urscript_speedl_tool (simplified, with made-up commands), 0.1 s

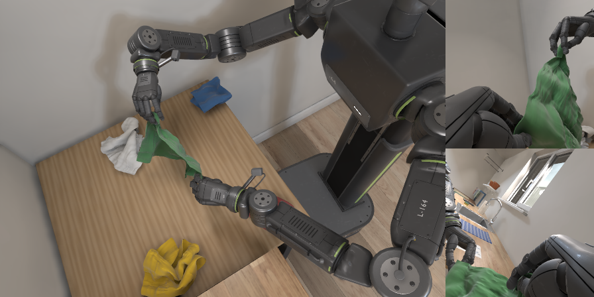R -222 641 456, 13 84 -53, -1 -53 -85, 0, tips 9 48 98, 18 39 103, 1 50 107, -11 40 102, -23 43 92. L -127 756 330, -46 63 62, 86 50 13, 0, tips 13 -37 103, 18 -48 106, 3 -44 104, -10 -40 102, -24 -42 92. Base. Camera 1802, -8 87 48, 100 9 0

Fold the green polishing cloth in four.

right: speedl(in_tool([0.000, 0.000, 0.000, 0.00, 0.00, 0.00]), a=5)
right: rq_move(255)
right: set_thumb([0.000, 0.000, 0.000])
right: set_index([0.000, 0.000, 0.000])
right: set_middle([0.000, 0.000, 0.000])
right: set_ring([0.000, 0.000, 0.000])
right: set_little([0.000, 0.000, 0.000])
left: speedl(in_tool([0.000, 0.000, 0.000, 0.00, 0.00, 0.00]), a=5)
left: rq_move(255)
left: set_thumb([0.000, 0.000, 0.000])
left: set_index([0.000, 0.000, 0.000])
left: set_middle([0.000, 0.000, 0.000])
left: set_ring([0.000, 0.000, 0.000])
left: set_little([0.000, 0.000, 0.000])
set_base([0.000, 0.000, 0.00])
